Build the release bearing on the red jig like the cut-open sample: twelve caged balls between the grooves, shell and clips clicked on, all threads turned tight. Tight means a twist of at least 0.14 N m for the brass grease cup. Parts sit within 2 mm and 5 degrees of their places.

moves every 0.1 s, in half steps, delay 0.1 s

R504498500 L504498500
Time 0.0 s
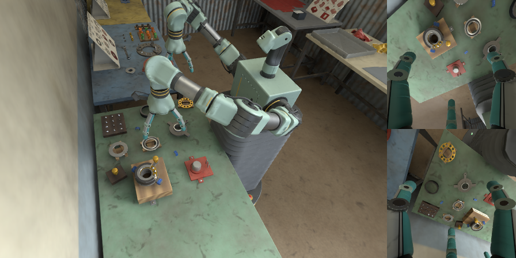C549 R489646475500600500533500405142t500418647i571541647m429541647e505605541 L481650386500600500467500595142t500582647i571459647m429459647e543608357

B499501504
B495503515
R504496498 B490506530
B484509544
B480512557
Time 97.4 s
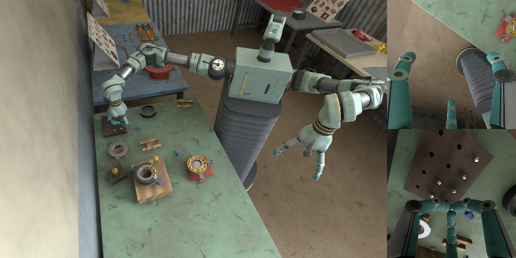C549 R420720445500600500593500537006t500488632i509505632m490506632e454649507 L604650354500600500401500516142t500582647i571459647m429459647e660608395

R629486415500492500500
R629486417500492498500
R629486415500490498500
R629486415500490498500
R629486415500490500500e494540416
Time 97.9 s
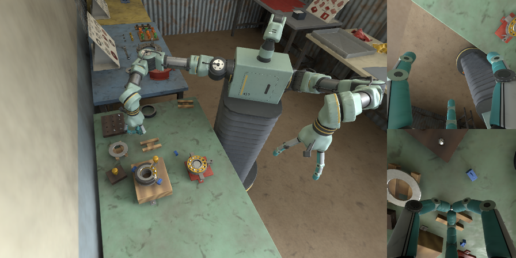C549 R444718429500600500591500542006t500488632i509505632m490506632e453653500 L604650354500600500401500516142t500582647i571459647m429459647e659608395

R629486415498492500500e500540408
R629484415498492500500e505538395
R629484415500492500500e509536391
R629484415500492500500
R629486415500492500500
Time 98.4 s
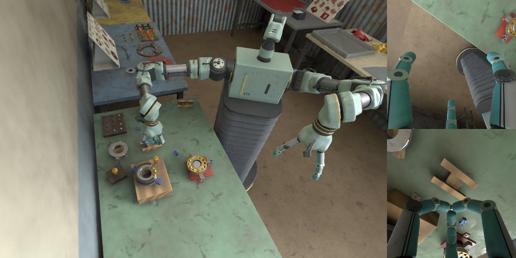C549 R468716412500600500588500547006t500488632i509505632m490506632e453661483 L604650354500600500401500516142t500582647i571459647m429459647e660608395

R629486415500492500500
R629486415500490500500
R629486415500490500500
R629486417498490500500
R629488415498492500500
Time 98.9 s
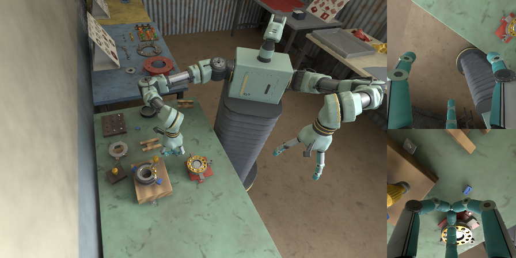C549 R493714396500600500585500553006t500488632i509505632m490506632e459666459 L604650354500600500401500516142t500582647i571459647m429459647e660608395

R629490417498492500500
R625494420500492500500
R608506431
R586518444500494500500t500504497i496499498
R556528466
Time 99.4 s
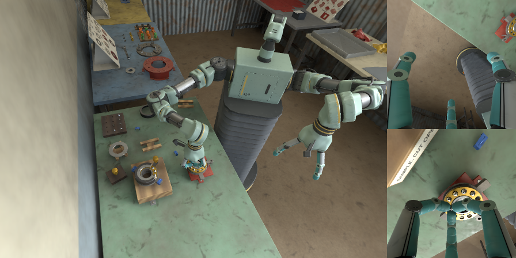C549 R516714380500600500582500557006t500488632i509505632m490506632e472667436 L604650354500600500401500516142t500582647i571459647m429459647e659607395

R531530484
R512522495
R506512500
hold
hold
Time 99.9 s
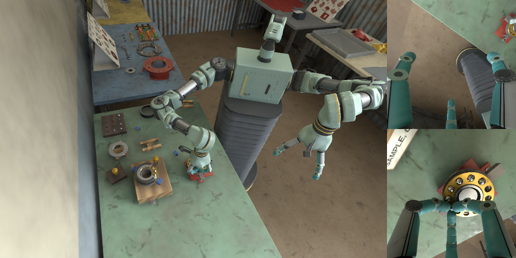C549 R521719377500600500582500558006t500489632i509505632m490506633e477671431 L604650354500600500401500516142t500582647i571459647m429459647e660607395

hold
R502496502t500503498i497499499m504497497
Rt500501499i499500499m502499499
R500494502t500499500i501500500m499500500
R500490504t500497500i502501500m498501500
R498482504t500496500i503502500m496502500
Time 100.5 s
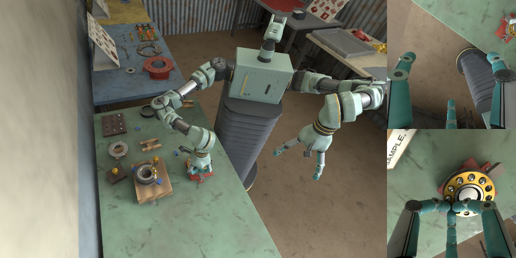C549 R521719377500600500582500558007t500488632i509506632m490506633e477671430 L604650354500600500401500516142t500582647i571459647m429459647e660607395

R491472511t500494500i506504500m494504500
R466470524500502500500i506503500m495503500
R437472542500504500500
R406482562500508500500
R387490576500508500500
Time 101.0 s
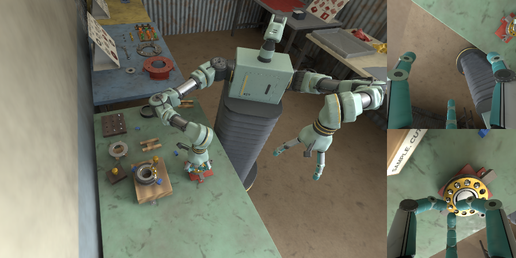C549 R517715379500600500582500557020t500482632i516509632m484509632e474668434 L605650354500600500401500516142t500582647i571459647m429459647e660607395

R375500582500510500500
R371504585500508500500
R371506585500508500500
R371506585500508500500
R371506585500510500500
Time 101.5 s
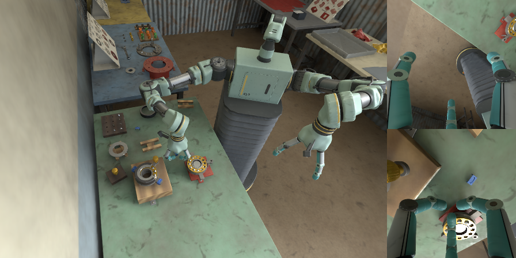C549 R493715394500600500585500552022t500481632i516509632m484510633e460666455 L604650354500600500401500516142t500582647i571459647m429459647e660607395

R369508587500510502500
R369508587500510502500
R369508587500510502500
R371508587500510500500
R371506585500508500500
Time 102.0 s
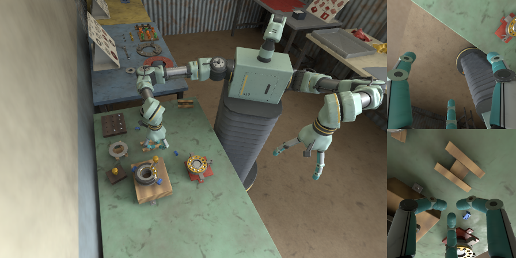C549 R468717410500600500588500547022t500481632i517509632m484510633e453661479 L604650354500600500401500516142t500582647i571459647m429459647e660608395

R369506585500508500500
R369506585500508502500
R369508587500510502500
R371508587500510502500
R371508587500510502500
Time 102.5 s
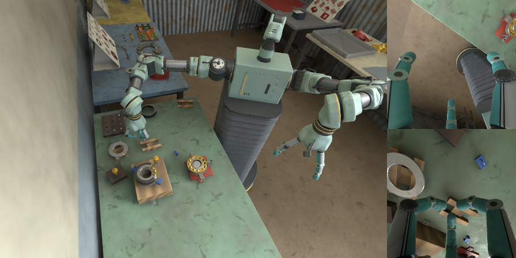C549 R443719425501600500591499542022t500481632i517509632m484510633e452656496 L604650354500600500401500516142t500582647i571459647m429459647e660608395

R371508585500510502500
R369508585500508502500
R375512582500508500500
R391516573500508502500
R414524560
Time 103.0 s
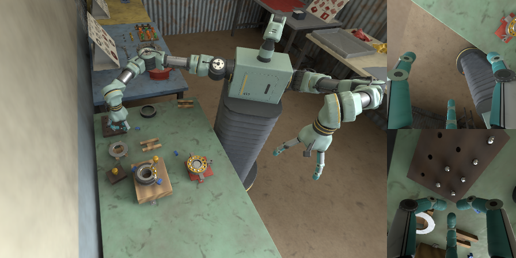C549 R417722441501600500593499536022t500481632i517509632m484510633e453653502 L604650354500600500401500516142t500582647i571459647m429459647e660608395

R445530540500504502500
R471534522
R491526511
hold
hold
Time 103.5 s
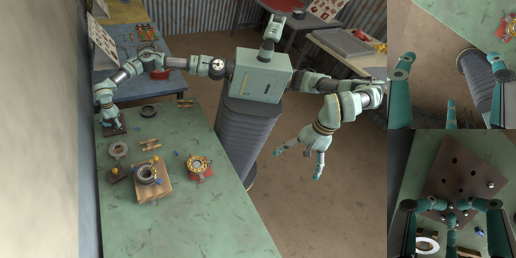C549 R406728449501600500594499534022t500481632i517509632m484510633e453654500 L604650354500600500401500516142t500582647i571459647m429459647e660608395

hold
hold
Rt500504500i496498500m503498500
Rt500505500m504497500
Ri496498500m504497500
Rt500504501i496498500m504497500
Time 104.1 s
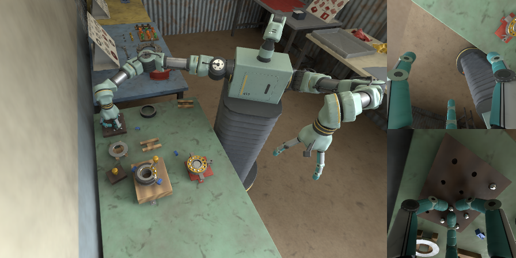C549 R405728449500600500594500534016t500485632i514508633m486508633e453654500 L604650354500600500401500516142t500582647i571459647m429459647e660608395

Rt500504501i496498500m504498500
Rt500504500i496498500m504498500
Rt500499500i496497500m501500500
Rt500501499i499500499m501499499
Rt500503498i497498497m504498497
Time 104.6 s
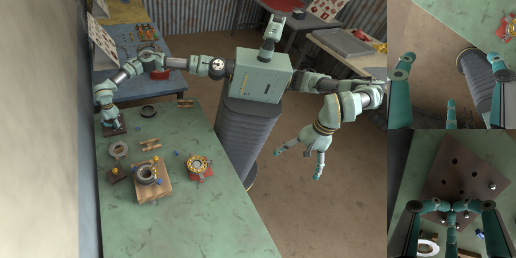C549 R405728449500600500594500534007t500488633i510505633m489506633e453654500 L604650354500600500401500516142t500582647i571459647m429459647e660608395

Rt500505497i496498496m506497496
R504494500
R504480500
R510464497
R529456486500496500500m505496496
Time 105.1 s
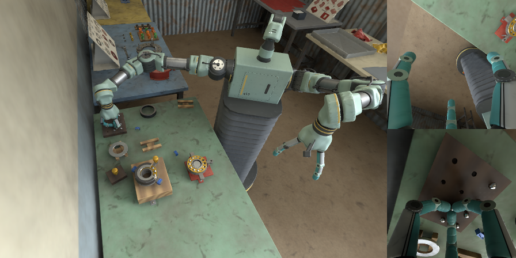C549 R406728449500600500594500534006t500489632i509505632m490506633e453654500 L604650354500600500401500516142t500582647i571459647m429459647e660608395

R554456470500490500500
R585466452500484500500
R608474441500480500500
R622480432500476500500
R630484429500476500500
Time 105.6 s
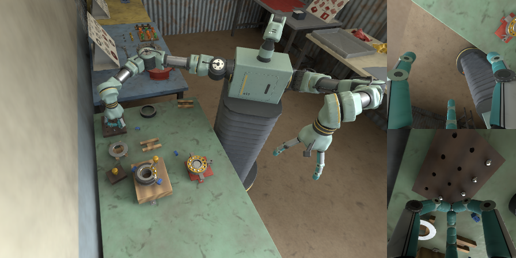C549 R416721443500600500592500540006t500489632i509505632m490506633e453652502 L604650354500600500401500516142t500582647i571459647m429459647e660608395

R631486425498476500500
R631486425498476498500
R631486425500476498500
R631486427500474498500
R631484427500474500500
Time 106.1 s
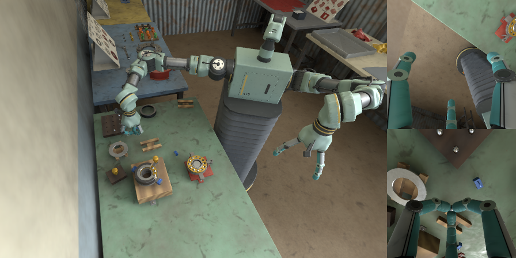C549 R440719428500600500584500554006t500489632i509505632m490506632e453654498 L604650354500600500401500516142t500582647i571459647m429459647e660608395

R631484427500474500500e501534418
R631484425500476500500e504532410
R631484425500476500500
R631484425500476500500
R631486427500476498500
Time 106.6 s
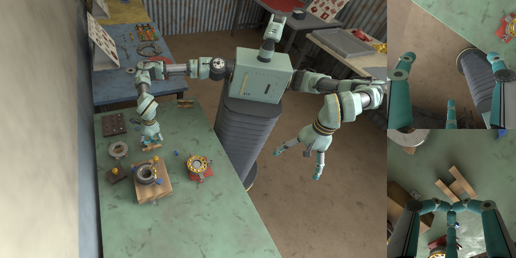C549 R465717414500600500574500567006t500489632i509505632m490506632e453661483 L604650354500600500401500516142t500582647i571459647m429459647e660608395

R629486427500474498500
R629486427500476498500
R631484425498474500500
R631486425498476500500
R631488425498474500500
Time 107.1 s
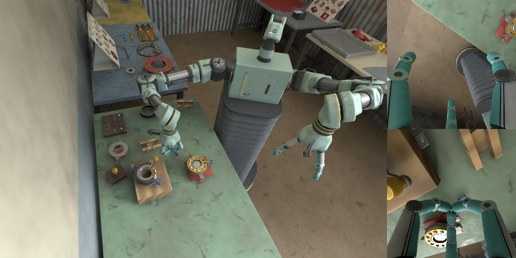C549 R490715399501600500562499578006t500489632i509505632m490506632e458665461 L604650354500600500401500516142t500582647i571459647m429459647e660608395

R631490425500476500500
R631492427500476500500
R628498429500476500500
R610508441498480500500
R587520452498484500500
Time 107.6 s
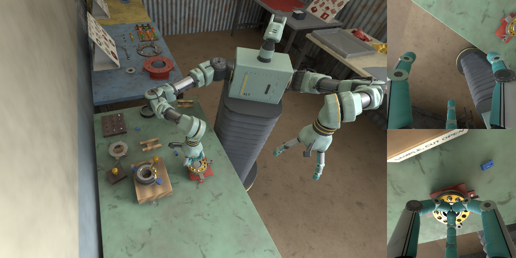C549 R514713385500600500549499587006t500489632i509505632m490506632e470667438 L604650354500600500401500516142t500582647i571459647m429459647e659607395

R556528470498490500500
R531530486
R514522497
hold
hold
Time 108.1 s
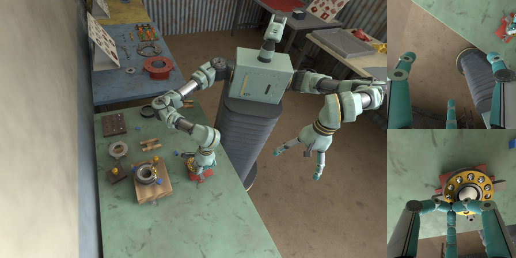C549 R526718378500600500542500591006t500489632i509505632m490506632e478670429 L604650354500600500401500516142t500582647i571459647m429459647e660607395

hold
hold
R500496502t500503499i497498498m504497497
R500494502t500501499i499499499m501499499
Rt500499500i501500500m499500500
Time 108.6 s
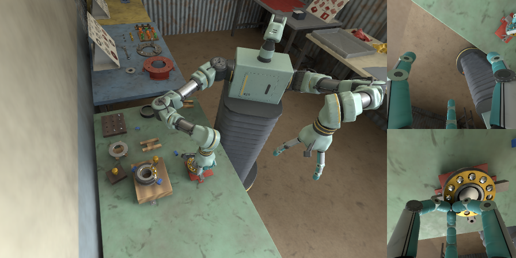C549 R526719378500600500542500591006t500489633i509505632m490506633e478670429 L604650354500600500401500516142t500582647i571459647m429459647e660607395

R500490502t500498500i502501500m498501500
R498482504t500496500i503502500m497502500
R490474507500502500500t500493500i506504500m494504500
R465470520500506500500
R436472536500512500500
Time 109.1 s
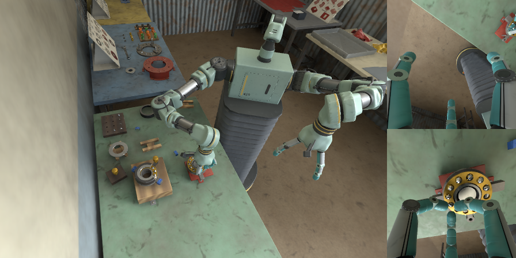C549 R525717379500600500542500591016t500483633i513508632m486508632e478669429 L604650354500600500401500516142t500582647i571459647m429459647e660607395

R405480552500518500500
R386488566500522500500
R375498572500526500500
R369502575500526500500
R367504575500526502500
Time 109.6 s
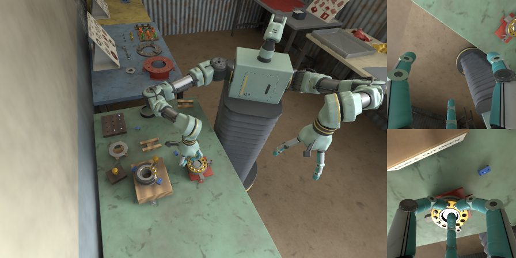C549 R506714389501600499554500584022t500481633i516509632m483510632e466666443 L604650354500600500401500516142t500582647i571459647m429459647e660607395

R367504575502526502500
R369508575502526502500
R369508573500528500500
R369508573500528500500
R367508575500526500500
